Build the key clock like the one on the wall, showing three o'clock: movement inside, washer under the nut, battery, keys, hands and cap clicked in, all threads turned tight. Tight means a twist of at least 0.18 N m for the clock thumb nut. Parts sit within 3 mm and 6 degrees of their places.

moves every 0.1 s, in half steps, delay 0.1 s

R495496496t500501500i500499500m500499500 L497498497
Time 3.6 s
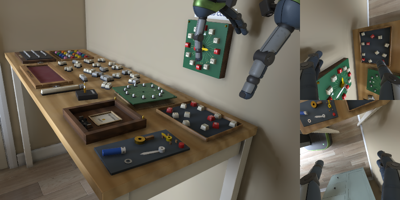C522 R554525337500600500592500538126t500425646i512574647m488574647e505440295 L550518412544588518419548466126t500575645i512426647m488426647e459456375

R496504492501496498500t500509500i500491500m500491500
R497518484504492495500t500512500i500488500m500488500
R495540471507484492500t500511500i500489500m500489500
R491558457510476489500t500510499i500490499m500490499
R486568447511470485500t500511500i500489500m500489500
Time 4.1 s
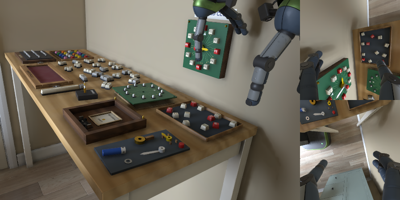C522 R555528336502600501591498542109t500436646i512562647m488562647e503444293 L550519412544588518419548466126t500575645i512426647m488426647e459456375

R480570439512466483500t500511500i500489500m500489500
R475566435509464484500t500512500i500488500m500488500
R472560432508462484500t500511500i500489500m500489500
R466554430505462485500t500511500i500489500m500489500 L498498499
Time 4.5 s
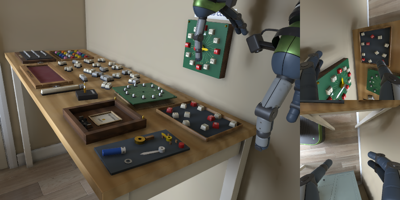C522 R552539326510599509580487558083t500449646i512549647m488549647e492459283 L550518412544588518419548466126t500575645i512426647m488426647e459456375

R459548427504460487500t500511500i500488500m500488500
R454540424502460488500t500512500i500488500m500488500
R450532420500460487500t500512500i500488500m500488500
R445524417498462487500t500512500i500488500m500488500
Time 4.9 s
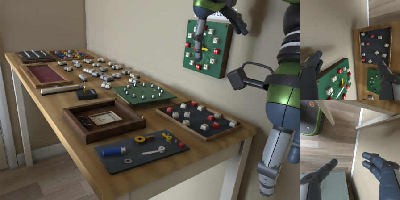C522 R546548315515598515563479575056t500463646i512536647m488536647e479470272 L550519412544588518419548466126t500575645i512426647m488426647e459456375

R442518415497460489500t500505499i500496499m500496499
R438512414495460490500t500518494i500486496m500486496
R434504413492460491500t500504499i500497499m500497499
R430496412490460492500t500514495i500489497m500489497
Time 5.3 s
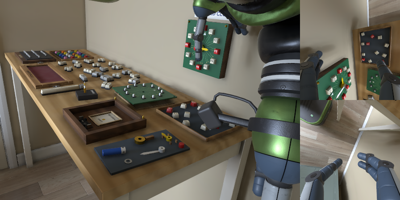C522 R537552300517597518542476588032t500475644i512525646m488525646e462478260 L550518412544588518419548466126t500575645i512426647m488426647e459456375

R429488409488462492500t500496503i500501502m500501502
R425480408487462494500t500506499i500495500m500495500
R423474407485462495500t500493503i500504502m500504502
R421466407482462496500
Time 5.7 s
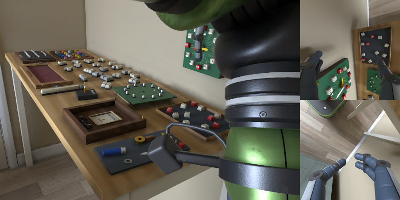C522 R525551285518597516520481596020t500482644i512519646m488519646e444480249 L550518412544588518419548466126t500575645i512426647m488426647e459455375

R423460407482462496500
R432458419482468496500
R444462433486474498500
R464474456490484499500
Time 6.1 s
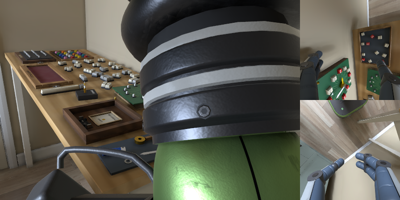C522 R512544269517598510497490599027t500477645i512522646m488522646e427479239 L550518412544588518419548466126t500575645i512426647m488426647e460455375

R480486477
hold
hold
hold
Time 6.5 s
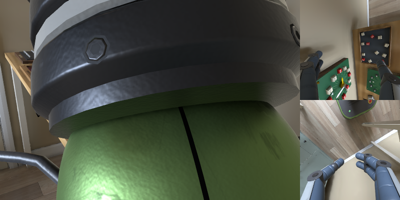C522 R507541264516598507490494599028t500477645i512522646m488522646e420477236 L550518412544588518419548466126t500575645i512426647m488426647e460455375

hold
hold
hold
R496500499
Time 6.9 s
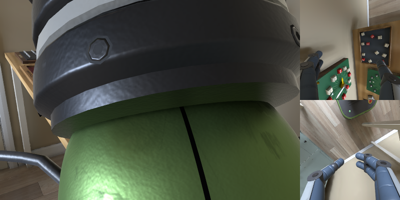C522 R507541264516598507490494599028t500477645i512522646m488522646e420477236 L550518412544588518419548466126t500575645i512426647m488426647e460455375

hold
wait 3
L494500500500496500500
L484508505499488497500
L467522510497478497500
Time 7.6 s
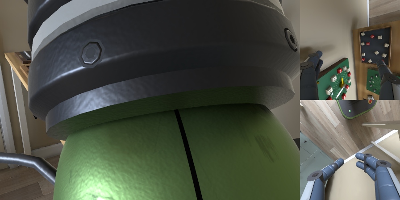C522 R507541264516598507490494599028t500477645i512522646m488522646e420477236 L550518412544588519419548466126t500575645i512426647m488426647e460455375

L446534516494464494500
L427546518489452494500
L406554517487438494500
L388560514483428494500
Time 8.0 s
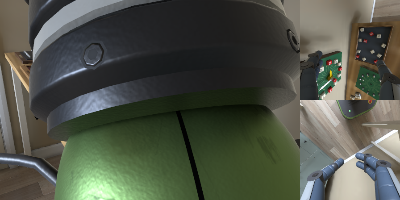C522 R507541264516598507490494599028t500477645i512522646m488522646e420477236 L541525415542588524430548447126t500575645i512426647m488426647e453461374

L370562505480418496500
R498498499 L355560494476412496500
L342556480473410498500
L337550463470408501500
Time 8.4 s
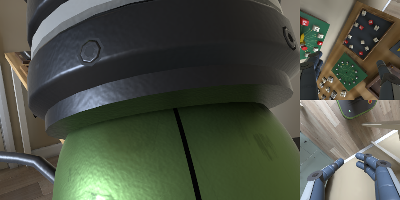C522 R507541264516598507490494599028t500477645i512522646m488522646e420477236 L518535417530590531466541415126t500575645i512426647m488426647e436471371

L340540449467408504500
L345530434465412505500
L356518425464416507500
L373508418464424507500
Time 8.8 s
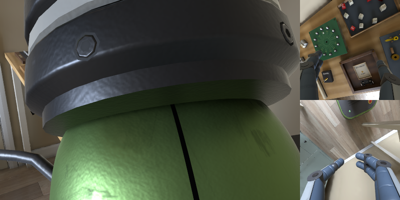C522 R507541264516598507490494599028t500477645i512522646m488522646e420477236 L490542408513596525515523404126t500575645i512426647m488426647e415479361

L392498420466434508500
L411492426468444506500
L430490437473456506500
L449490450480468504500
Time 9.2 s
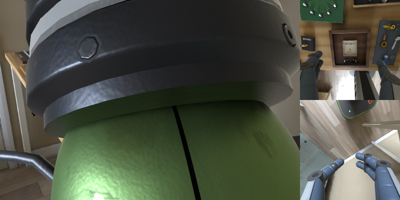C522 R507541264516598507490494599028t500477645i512522646m488522646e421477236 L472542394502600508551505414126t500575645i512426647m488426647e399480349

L468492468487480502500
L484496484
L494498494497496501500
L498500499
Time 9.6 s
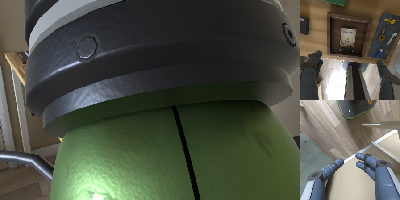C522 R507541264516598507490494599028t500477645i512522646m488522646e421477236 L467541389500600500561500421126t500575645i512426647m488426647e393480343

hold
hold
B500502500
B500506500
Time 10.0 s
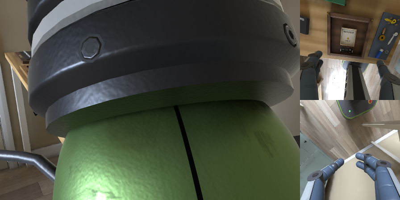C522 R507541264516598507490494599028t500477645i512522646m488522646e421477236 L467541389500600500561500421126t500575645i512426647m488426647e393480343

B501514499
B502522498
B503530498
B503536498
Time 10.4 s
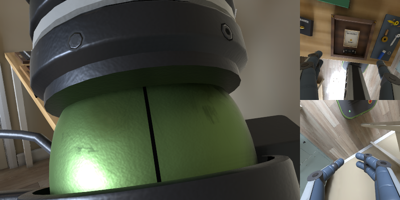C522 R505541269516598507491494599028t500477645i512522646m488522646e419477241 L465541394500600500561500421126t500575645i512426647m488426647e392480348

B503543498
B503549497
B504554496
B505559496
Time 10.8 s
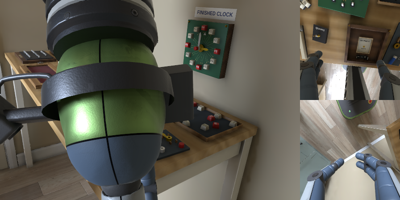C522 R499541286516598507491494599028t500477645i512522646m488522646e413477257 L460541412500600500560500420126t500575645i512426647m488426647e387480365

B505563496
B505567496
B505569496
B505571496
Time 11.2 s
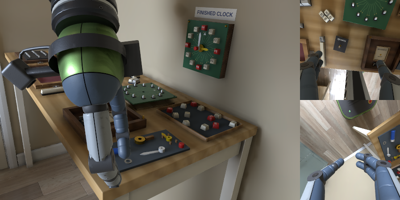C522 R491541310516598507492494600028t500477645i512522646m488522646e405477281 L453541436500600500559500419126t500575645i512426647m488426647e380480389

B505572495
B506572495
B506571495
B506569496
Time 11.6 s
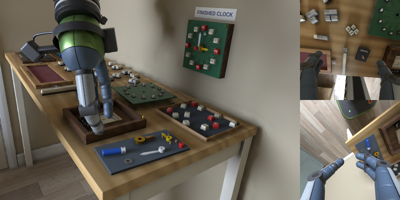C522 R481541337517598506494495600028t500477645i512522646m488522646e395477309 L446541464500600500558500419126t500575645i512426647m488426647e372480418

B505567496
R499500497 B505564496
B504561496
B504556496
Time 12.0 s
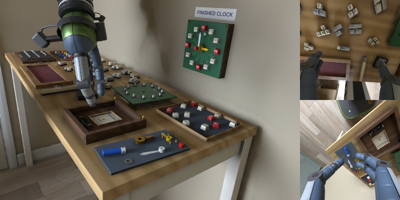C522 R474541363517598506495495600028t500477645i512522646m488522646e387477336 L439542490500600500557500418126t500575645i512426647m488426647e365480445

B504551497
B504544497
B503538498
B502531498
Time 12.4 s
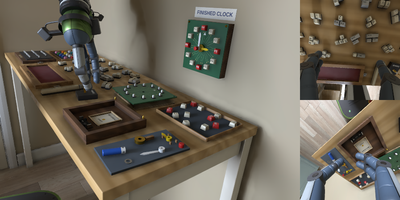C522 R468541382517598506496495600028t500477645i512522646m488522646e381477357 L435542509500600500557500417126t500575645i512426647m488426647e360480465

B502524499
B501517499
B501509499
hold
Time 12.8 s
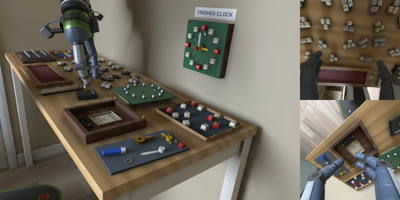C522 R465541390517598506496495600028t500477645i512522646m488522646e378477367 L433542518500600500556500417126t500575645i512426647m488426647e357480476

hold
hold
hold
hold
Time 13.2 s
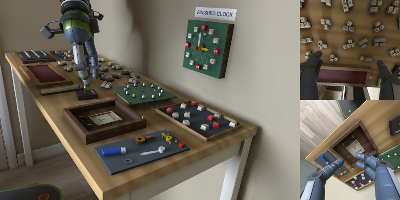C522 R465541389517598506496494600028t500477645i512522646m488522646e378477367 L433541517500600500556500417126t500575645i512426647m488426647e357480476

hold
R505506491501530498500
R512516477502560494500
R520526465506590489500
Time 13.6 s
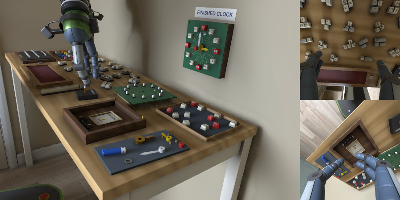C522 R466542389518598505504494600028t500477645i512522646m488522646e378477368 L433541517500600500556500417126t500575645i512426647m488426647e357480476

R524530459509604484500
R526532458514612484500
R527532456515614486500
R527532456520614492500
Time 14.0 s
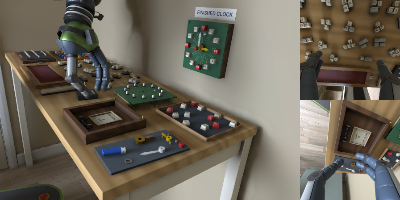C522 R470547382527596497560486579028t500477645i512522646m488522646e383479373 L433541517500600500556500417126t500575645i512426647m488426647e357480476

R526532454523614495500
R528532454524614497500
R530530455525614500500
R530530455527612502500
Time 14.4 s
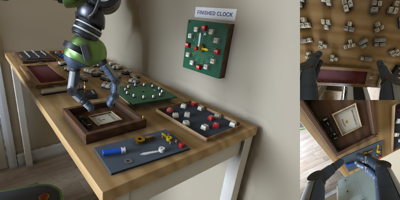C522 R475553375526596491595476521028t500477645i512522646m488522646e391480377 L433541517500600500556500417126t500575645i512426647m488426647e357480476

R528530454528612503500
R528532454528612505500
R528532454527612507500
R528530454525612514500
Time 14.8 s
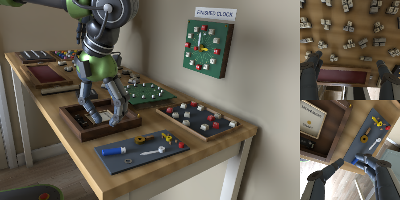C522 R480558367518598493587481454028t500477645i512522646m488522646e401480378 L433541517500600500556500417126t500575645i512426647m488426647e357480476

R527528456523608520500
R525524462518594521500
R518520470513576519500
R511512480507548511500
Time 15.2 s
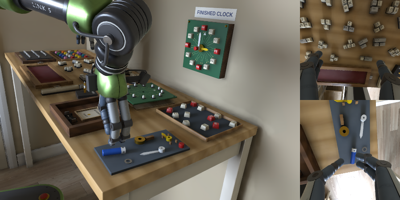C522 R485563360504600499545497411028t500477645i512522646m488522646e413480374 L433541517500600500556500417126t500575645i512426647m488426647e357480476

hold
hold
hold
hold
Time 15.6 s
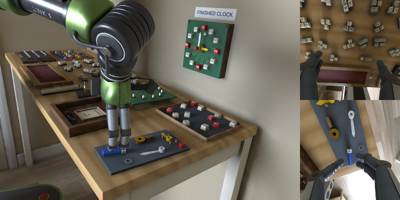C522 R486565358500600500530500405028t500477645i512522646m488522646e416479372 L433541517500600500556500417126t500575645i512426647m488426647e357480476

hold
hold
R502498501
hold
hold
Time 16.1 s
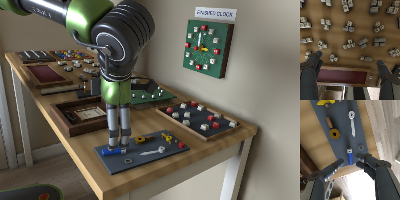C522 R486565358501600500531500405028t500477645i512522646m488522646e416479372 L433541517500600500556500417126t500575645i512426647m488426647e357480476

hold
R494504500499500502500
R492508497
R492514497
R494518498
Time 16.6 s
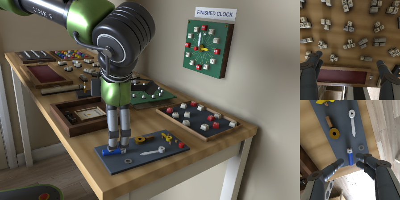C522 R486565358500600500531500405028t500477645i512522646m488522646e416479372 L433541517500600500556500417126t500575645i512426647m488426647e357480476

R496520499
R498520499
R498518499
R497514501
